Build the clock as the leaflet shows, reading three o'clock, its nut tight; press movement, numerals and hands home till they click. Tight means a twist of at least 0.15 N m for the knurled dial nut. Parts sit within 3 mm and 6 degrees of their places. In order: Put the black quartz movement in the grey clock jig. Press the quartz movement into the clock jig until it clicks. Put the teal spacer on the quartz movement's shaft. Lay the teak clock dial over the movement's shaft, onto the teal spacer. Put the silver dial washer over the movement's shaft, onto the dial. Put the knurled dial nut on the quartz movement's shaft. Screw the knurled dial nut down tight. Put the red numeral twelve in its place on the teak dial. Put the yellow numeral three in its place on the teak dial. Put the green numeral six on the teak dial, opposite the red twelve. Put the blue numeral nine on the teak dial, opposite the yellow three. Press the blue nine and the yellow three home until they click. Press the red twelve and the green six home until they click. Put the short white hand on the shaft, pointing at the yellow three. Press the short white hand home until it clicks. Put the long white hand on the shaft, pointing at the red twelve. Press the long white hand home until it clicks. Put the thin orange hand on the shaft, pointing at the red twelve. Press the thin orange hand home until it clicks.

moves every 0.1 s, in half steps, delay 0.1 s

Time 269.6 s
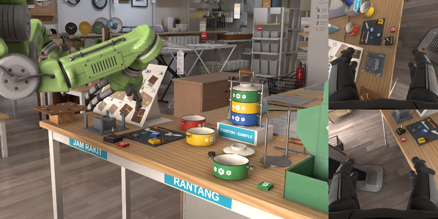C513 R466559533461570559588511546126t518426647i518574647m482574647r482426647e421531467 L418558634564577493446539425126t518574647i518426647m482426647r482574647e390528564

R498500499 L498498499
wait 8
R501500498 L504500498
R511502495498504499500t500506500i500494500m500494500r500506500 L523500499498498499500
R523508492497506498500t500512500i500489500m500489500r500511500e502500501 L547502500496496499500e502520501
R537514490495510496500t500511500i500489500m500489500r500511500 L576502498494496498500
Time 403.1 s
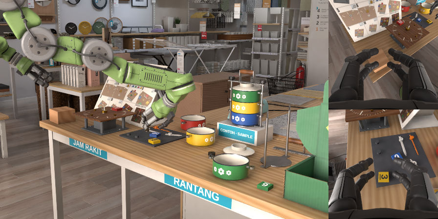C513 R492597617457570557580500560045t518470647i518531647m482530646r482470647e449526559 L369567695578562514517500402021t518518647i518482647m482482647r482518647e310540611

hold
hold
hold
hold
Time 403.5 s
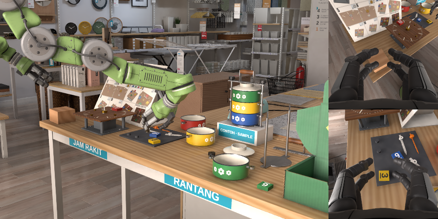C513 R492597617458570557580500560045t518470647i518531647m482530646r482470647e450526559 L369567695578562514517500402021t518518647i518482647m482482647r482518647e310540611

R499498502
hold
hold
hold
R498508499
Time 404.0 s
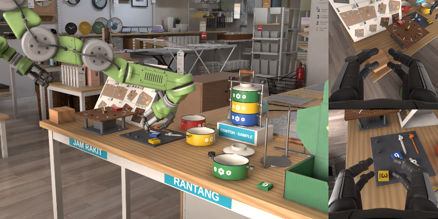C513 R492598617458570557580500560045t518470647i518531647m482530646r482470647e450526559 L369567695577562514517500402021t518518647i518482647m482482647r482518647e310540611

R498518499
R498530499
R497536500
R497534500
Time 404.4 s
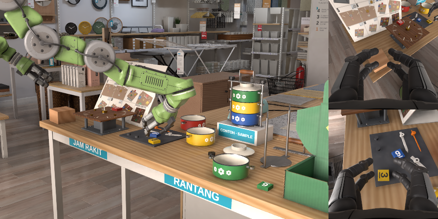C513 R492603617457570557580501560045t518470647i518531647m482530646r482470647e451527559 L369567695578562514517500402021t518518647i518482647m482482647r482518647e310540611

R498526499500500497500
R498516499
R498508499
hold
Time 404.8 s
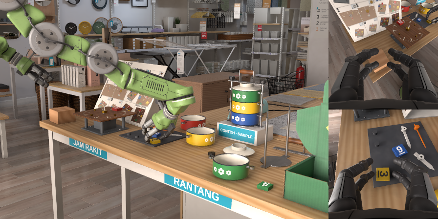C513 R492608617458571557580500560045t518470647i518531647m482530646r482470647e453529560 L369567695577562514517500402021t518518647i518482647m482482647r482518647e310540611

hold
Rt500504500i500497500m500498500r500503500
R497500500t500506500i500491500m500492500r500505500
Rt500506500i500495500m500490500
Rt500506500i500495500m500495500r500505500
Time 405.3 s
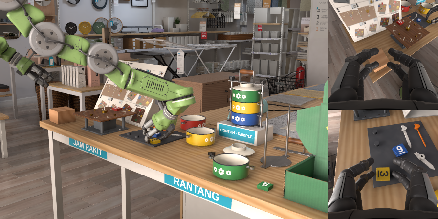C513 R492608617458571557580500560039t518473647i518528647m482528646r482470647e453529560 L369567695578562514517500402021t518518647i518482647m482482647r482518647e310540611

Ri500496500m500496500r500505500
Ri500496500r500506500
hold
hold
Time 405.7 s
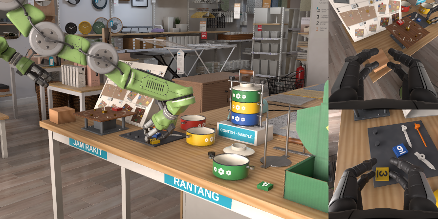C513 R492608617458571556580500560027t518479647i518522647m482522646r482471647e453528560 L369567695578562514517500402021t518518647i518482647m482482647r482518647e310540611

Rr500507499
hold
R497498500
R499490502
R495478504r500506500e484512498
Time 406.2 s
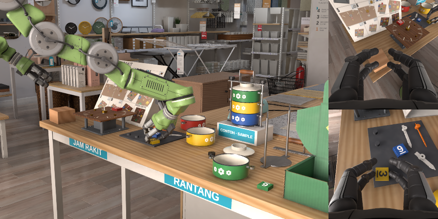C513 R492608617458571556580500560026t518479647i518521647m482521647r482474647e453528560 L369567695578562514517500402021t518518647i518482647m482482647r482518647e310540611

R475464521500498500500m500498500r500507500e466516503
R451458541500494500500r500507499
R437460556500492500500m500496500r500507499
R430466563502492501500m500495499r500507498
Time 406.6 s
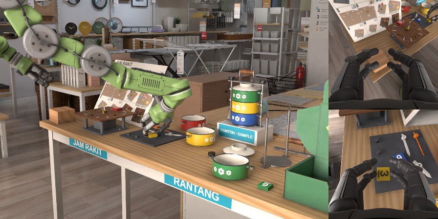C513 R488602622457571556579500561026t518479647i518521647m482524647r482477648e446531561 L370567695577562514517500402021t518518647i518482647m482482647r482518647e310538611

R429466567502492501500 Le500510503
R430470566502490501500m500493498r500507498
R430470566502490501500r500507498
R430468566502490501500m500492498
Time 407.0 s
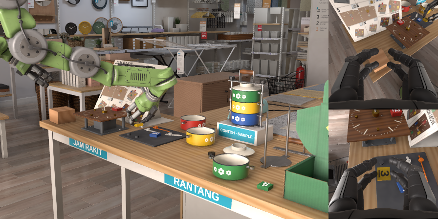C513 R473595636454571553575500566026t518479647i518521647m482524648r482478647e436532566 L369567695578562514517500402021t518518647i518482647m482482647r482518647e310540611

R430468563502492501500m500492497
R430470563500492500500m500491497r500508498
R433472562500492500500m500491497r500508497
R438476559502492501500m500490497r500509497
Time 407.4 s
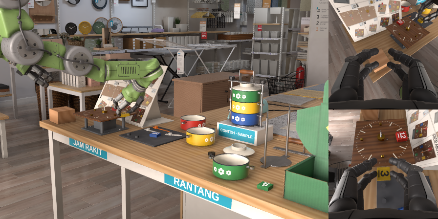C513 R457589650450571550571500571026t518479647i518521647m482523647r482478647e429532571 L369567695578562514517500402021t518518647i518482647m482482647r482518647e310540611

R463494535
R487510511m500489497
R498512499r500510497
hold
